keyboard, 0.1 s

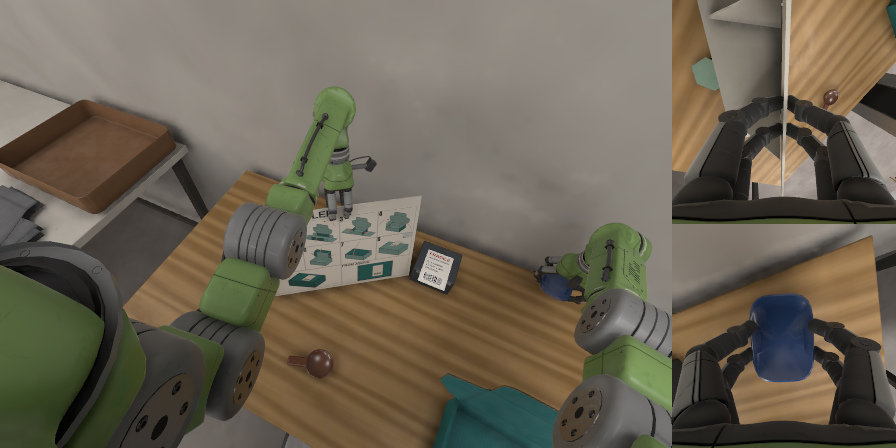R 603 787 381, 13 98 14, 73 0 -68, 56, tips 18 -37 146, 18 35 146, -18 38 146, -18 -43 146. L 5 611 486, 4 97 -25, 16 -25 -96, 0, tips 19 7 146, 18 -6 146, -18 -6 145, -18 7 146. Base. Camera 1674, 0 80 60, 100 0 0

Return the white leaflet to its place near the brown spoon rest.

R> x15 L> r5 s4
